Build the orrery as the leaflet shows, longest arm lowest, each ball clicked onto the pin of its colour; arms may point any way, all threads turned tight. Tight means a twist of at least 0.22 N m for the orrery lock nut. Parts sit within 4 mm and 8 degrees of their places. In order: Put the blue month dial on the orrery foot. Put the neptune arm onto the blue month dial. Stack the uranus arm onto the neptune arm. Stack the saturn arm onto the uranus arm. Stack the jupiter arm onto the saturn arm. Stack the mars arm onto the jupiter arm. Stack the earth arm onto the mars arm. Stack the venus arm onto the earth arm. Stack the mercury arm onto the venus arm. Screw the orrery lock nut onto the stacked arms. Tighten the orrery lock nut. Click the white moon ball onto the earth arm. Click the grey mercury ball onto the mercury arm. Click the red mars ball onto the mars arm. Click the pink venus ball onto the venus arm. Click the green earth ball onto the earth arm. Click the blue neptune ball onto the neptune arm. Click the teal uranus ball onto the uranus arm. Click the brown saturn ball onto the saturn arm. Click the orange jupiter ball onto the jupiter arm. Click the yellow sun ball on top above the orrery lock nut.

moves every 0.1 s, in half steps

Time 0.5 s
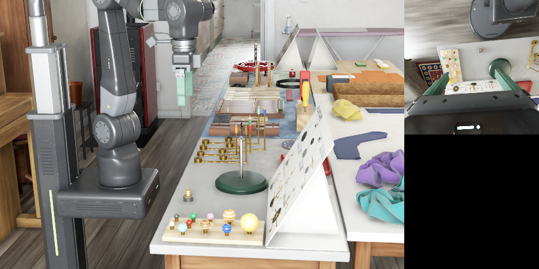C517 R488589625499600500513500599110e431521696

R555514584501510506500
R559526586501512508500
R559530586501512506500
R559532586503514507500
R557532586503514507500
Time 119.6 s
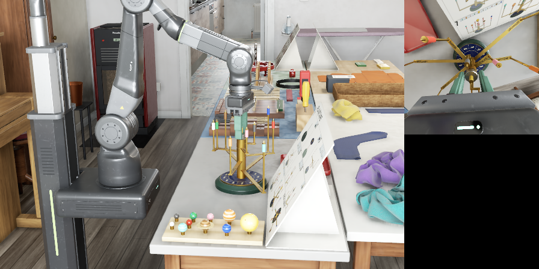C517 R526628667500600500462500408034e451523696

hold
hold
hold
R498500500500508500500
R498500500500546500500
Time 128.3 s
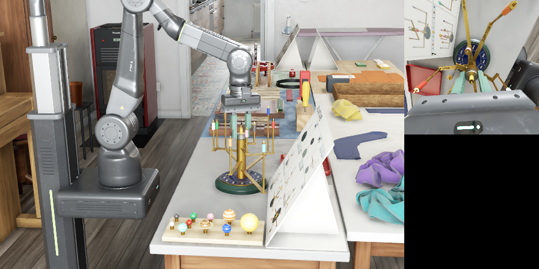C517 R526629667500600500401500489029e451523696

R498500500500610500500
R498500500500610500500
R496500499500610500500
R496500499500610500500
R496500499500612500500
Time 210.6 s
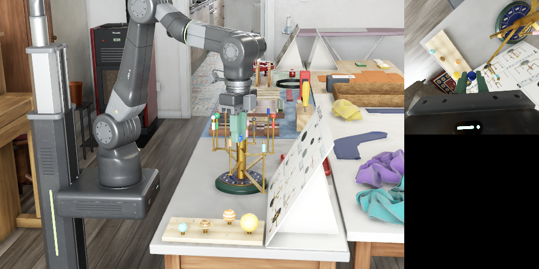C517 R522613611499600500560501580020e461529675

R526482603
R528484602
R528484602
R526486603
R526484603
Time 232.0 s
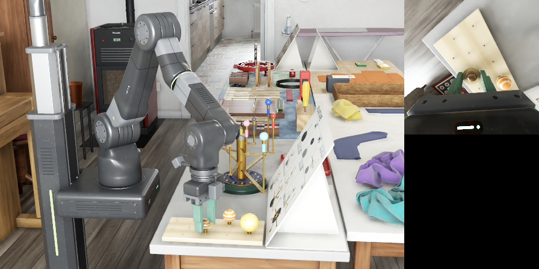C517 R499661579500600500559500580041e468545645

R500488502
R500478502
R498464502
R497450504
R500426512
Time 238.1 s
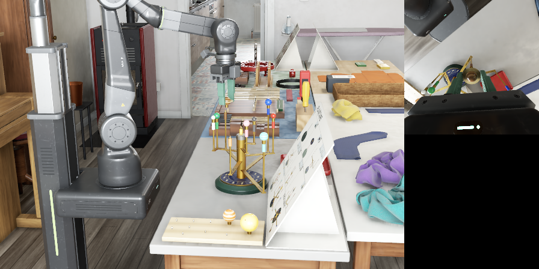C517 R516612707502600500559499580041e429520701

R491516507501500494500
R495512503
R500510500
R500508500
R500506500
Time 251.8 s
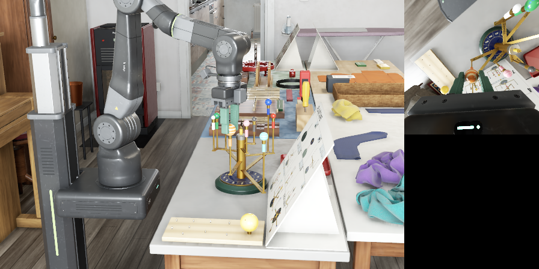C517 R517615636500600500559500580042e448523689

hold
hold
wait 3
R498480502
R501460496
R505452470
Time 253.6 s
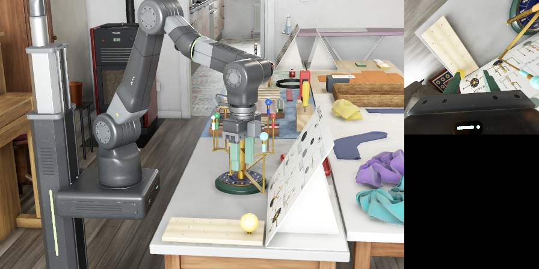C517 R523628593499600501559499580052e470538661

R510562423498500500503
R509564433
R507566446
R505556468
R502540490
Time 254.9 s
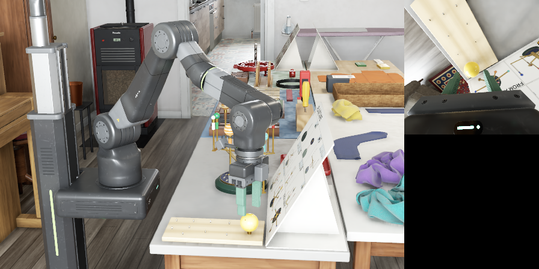C517 R526648576500600500559500580055e480551646

R499498504
hold
hold
R498510502
R498522500
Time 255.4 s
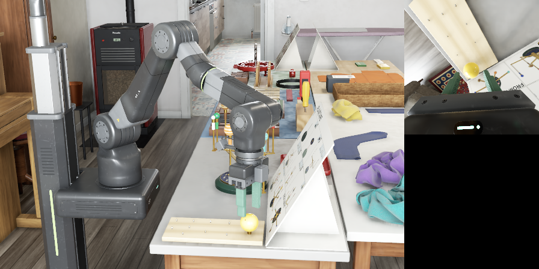C517 R526650576499600500559500580055e480551646

R498528500
R498528502
R498528502
R500524502
R500514502
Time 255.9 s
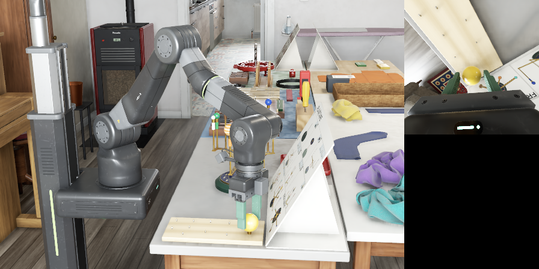C517 R526658576499600500559500580055e482554644

hold
hold
R498498502500500500460
R498498502500500500460
R498498502500500498460
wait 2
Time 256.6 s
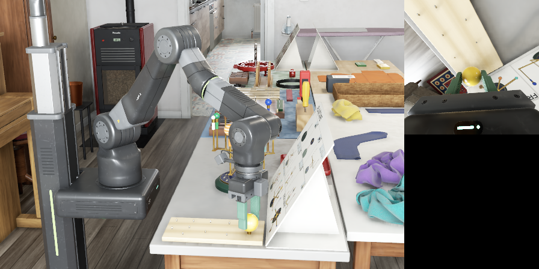C517 R526658576500600501559499580045e482554644

R500498502498500500490
R500498502498500500490
R498498502500500500490
R498498502
hold
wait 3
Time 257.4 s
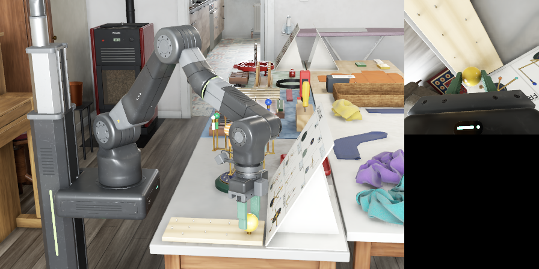C517 R526658576500600500559500580044e482554644

R500488502
R500476502
R498462502
R497450504
R499426508
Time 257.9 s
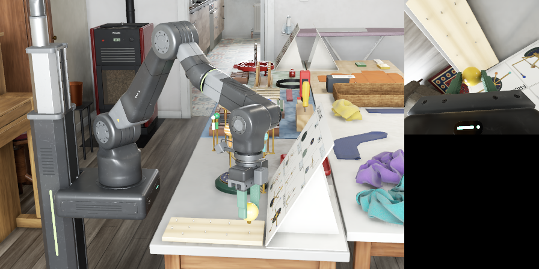C517 R526649576500600500559500580044e480551646

R500408514
R500398526
R498402540
R499410555
R499420567
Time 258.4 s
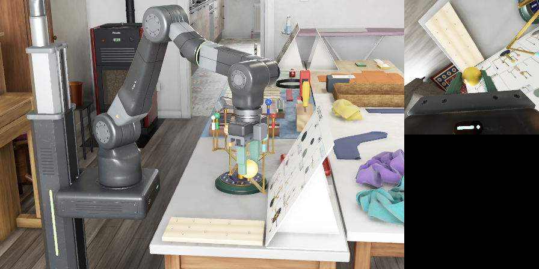C517 R526626585500600500559500580044e473541657

R499430579
R500440589
R499450595
R500458599
R500466601
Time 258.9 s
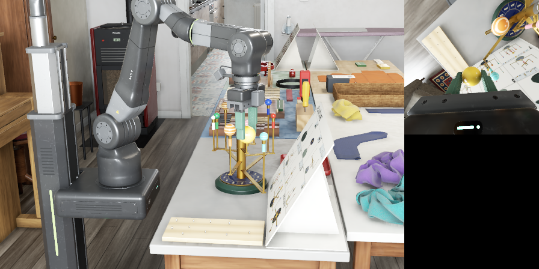C517 R527610611500600500559500580044e464531674

R500472603
R500476603
R500476603
R499478605
R499480605
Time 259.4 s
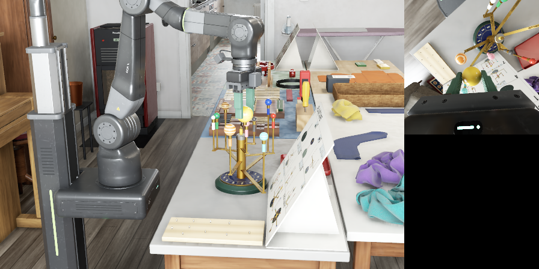C517 R527604639500600500559500580044e453524688

R499484605
R500492603
R500508599
R500524587
R502536553
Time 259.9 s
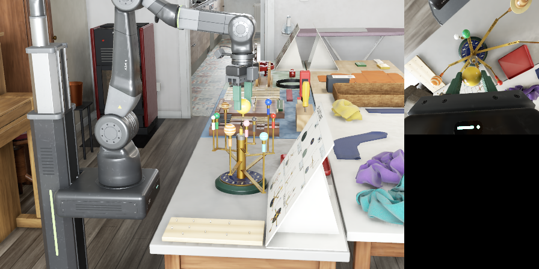C517 R527606665500600500559500580044e444522697

R501538520
R499524504
hold
hold
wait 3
R500500500
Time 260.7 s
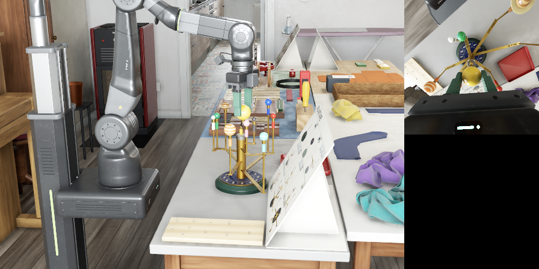C517 R528610666500600500559500580044e445522697

R500500498
hold
hold
hold
R491508507
R486514510
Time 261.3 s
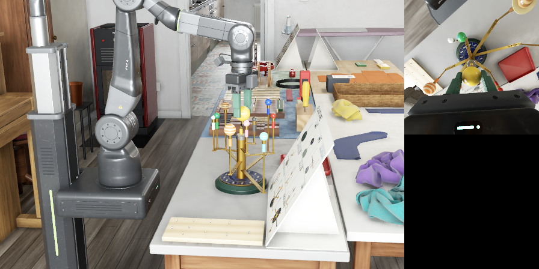C517 R527612666500600500559500580044e445522697

R489514508
R495510503
R498510500
R498508500
R498504500
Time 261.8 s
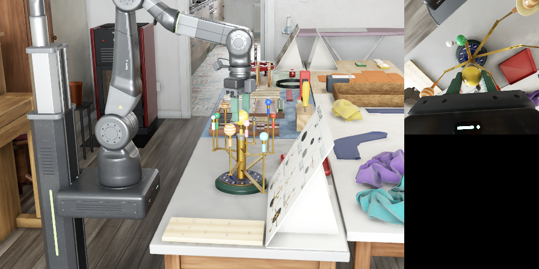C517 R526615667500600500559500580044e445522697

hold
hold
R498504502
R498510502
R498514500
R498518500
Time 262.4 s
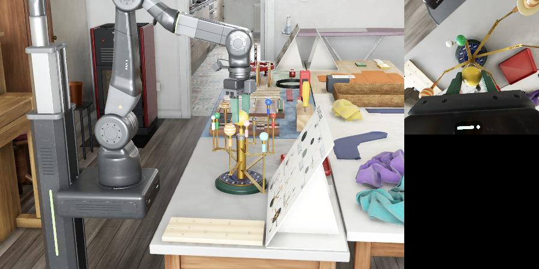C517 R526615667501600500559499581044e445522697

R498520500
R498516502
R498506502
R498496502
R498494502
hold
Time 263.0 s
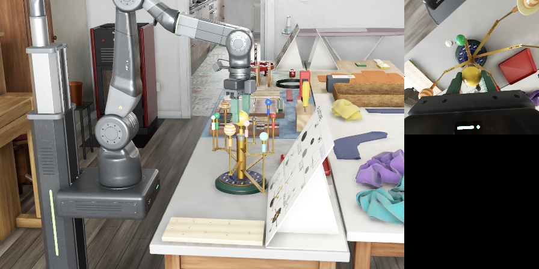C517 R526615667501600501559499580044e445522697

hold
R498494502500500502511
hold
hold
hold
hold
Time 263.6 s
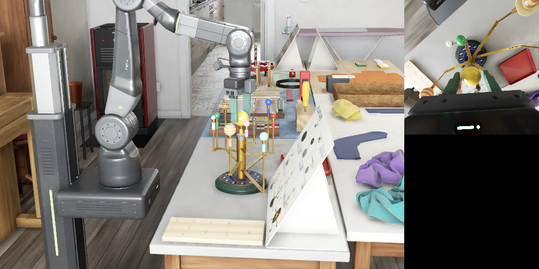C517 R526615667500600501559499580055e445522697

hold
hold
R498500500
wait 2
R498480500
R496458501
R483436505
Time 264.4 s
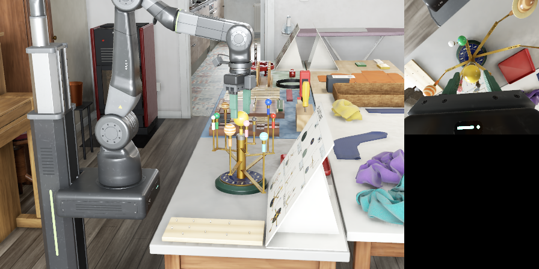C517 R526610667500600500559500580055e443522697

R468422509
R455416513
R453420515
R462436512
R474456508
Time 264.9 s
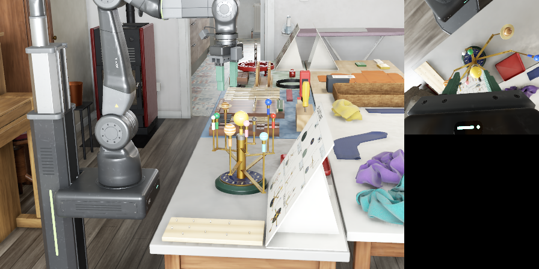C517 R515590670500600500559499580055e429520700

R487480504
R496494501
hold
hold
hold
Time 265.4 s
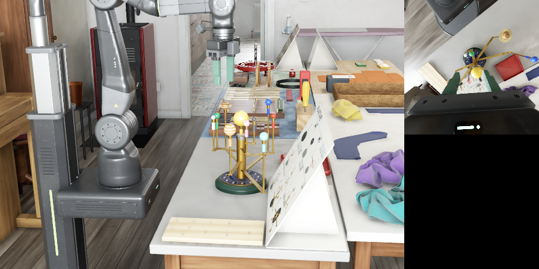C517 R514587671500600500559500580055e427520700

hold
hold
hold
hold
hold
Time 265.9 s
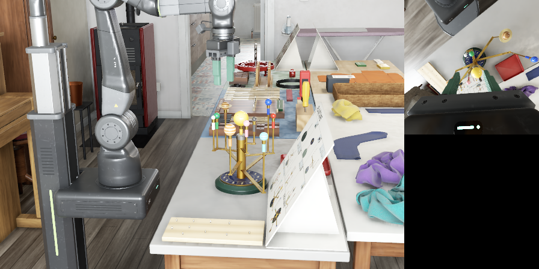C517 R514587671500600501559500580055e427520700

done
